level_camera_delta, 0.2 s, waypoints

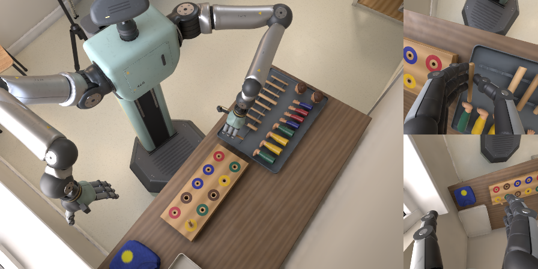R -404 992 249, 0 100 0, 77 0 64, 126, tips 0 -75 145, 23 74 147, 0 74 147, -23 74 147. L 45 1362 675, -25 96 -12, 42 22 88, 6, tips 0 13 145, 23 -11 146, 0 -11 146, -23 -10 147. Base. Camera 1454, -6 90 44, 100 6 0

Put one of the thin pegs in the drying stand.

R500500500500500500500i500500500m500500500r500500500 L477485466497489516494t500490496i500505498m500504498r500504498 B500500500
